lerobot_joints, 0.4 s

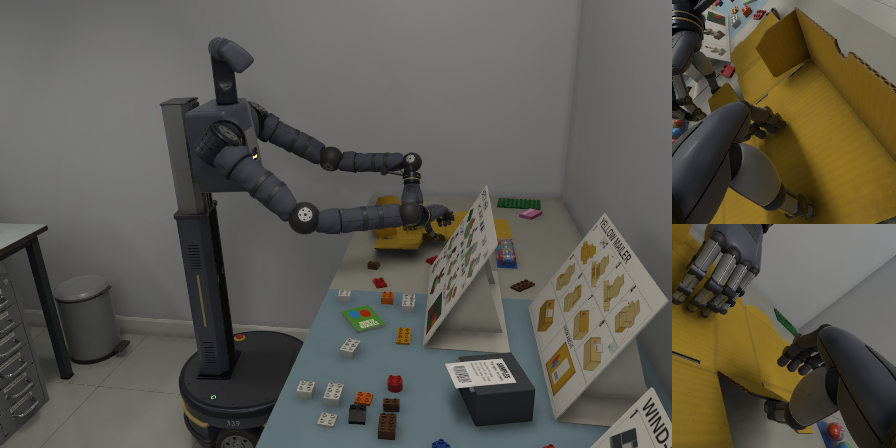R joints 48 15 -32 50 91 -46 -78, 722 -78 49, 40 35 -85, 36 79 50, 42, tips 15 18 124, 21 75 125, 4 76 125, -12 79 122, -27 85 110. L joints 55 9 -31 42 67 -85 -82, 627 93 15, 2 -2 -100, 8 100 -2, 93, tips 16 9 123, 22 -98 126, 4 -100 124, -13 -100 121, -28 -100 105. Torso joints 683. Base. Camera 550 -1775 726, -9 93 -36, 100 8 -5
{"right_j1.pos": 47.9, "right_j2.pos": 14.6, "right_j3.pos": -32.3, "right_j4.pos": 50.1, "right_j5.pos": 90.7, "right_j6.pos": -45.6, "right_j7.pos": -78.4, "right_grip.pos": 44, "right_thumb_x.pos": 15.0, "right_thumb_y.pos": 18.3, "right_thumb_z.pos": 124.2, "right_index_x.pos": 20.8, "right_index_y.pos": 74.5, "right_index_z.pos": 124.9, "right_middle_x.pos": 4.1, "right_middle_y.pos": 76.4, "right_middle_z.pos": 124.8, "right_ring_x.pos": -12.1, "right_ring_y.pos": 78.6, "right_ring_z.pos": 121.5, "right_little_x.pos": -27.4, "right_little_y.pos": 84.6, "right_little_z.pos": 109.6, "left_j1.pos": 55.4, "left_j2.pos": 8.5, "left_j3.pos": -31.2, "left_j4.pos": 42.5, "left_j5.pos": 67.4, "left_j6.pos": -85.4, "left_j7.pos": -82.2, "left_grip.pos": 97, "left_thumb_x.pos": 16.0, "left_thumb_y.pos": 9.1, "left_thumb_z.pos": 123.5, "left_index_x.pos": 21.9, "left_index_y.pos": -98.2, "left_index_z.pos": 125.7, "left_middle_x.pos": 4.5, "left_middle_y.pos": -100.1, "left_middle_z.pos": 123.9, "left_ring_x.pos": -12.6, "left_ring_y.pos": -100.1, "left_ring_z.pos": 121.4, "left_little_x.pos": -27.6, "left_little_y.pos": -100.0, "left_little_z.pos": 104.7, "t1.pos": 683.3, "forward.pos": 0.0, "left.pos": 0.0, "turn_left.pos": 0.0}

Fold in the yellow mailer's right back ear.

{"right_j1.pos": 53.7, "right_j2.pos": 11.2, "right_j3.pos": -43.9, "right_j4.pos": 53.5, "right_j5.pos": 71.1, "right_j6.pos": -39.9, "right_j7.pos": -48.7, "right_grip.pos": 38, "right_thumb_x.pos": 15.7, "right_thumb_y.pos": 25.7, "right_thumb_z.pos": 123.5, "right_index_x.pos": 20.8, "right_index_y.pos": 71.5, "right_index_z.pos": 125.3, "right_middle_x.pos": 3.7, "right_middle_y.pos": 73.9, "right_middle_z.pos": 125.1, "right_ring_x.pos": -12.1, "right_ring_y.pos": 71.0, "right_ring_z.pos": 121.6, "right_little_x.pos": -27.5, "right_little_y.pos": 73.0, "right_little_z.pos": 109.4, "left_j1.pos": 55.5, "left_j2.pos": 7.2, "left_j3.pos": -31.8, "left_j4.pos": 36.6, "left_j5.pos": 66.6, "left_j6.pos": -83.1, "left_j7.pos": -85.4, "left_grip.pos": 93, "left_thumb_x.pos": 15.0, "left_thumb_y.pos": 5.2, "left_thumb_z.pos": 124.4, "left_index_x.pos": 20.9, "left_index_y.pos": -99.2, "left_index_z.pos": 125.5, "left_middle_x.pos": 3.5, "left_middle_y.pos": -100.1, "left_middle_z.pos": 124.9, "left_ring_x.pos": -12.6, "left_ring_y.pos": -99.8, "left_ring_z.pos": 121.6, "left_little_x.pos": -27.5, "left_little_y.pos": -99.7, "left_little_z.pos": 105.0, "t1.pos": 680.8, "forward.pos": 0.0, "left.pos": 0.0, "turn_left.pos": 0.0}
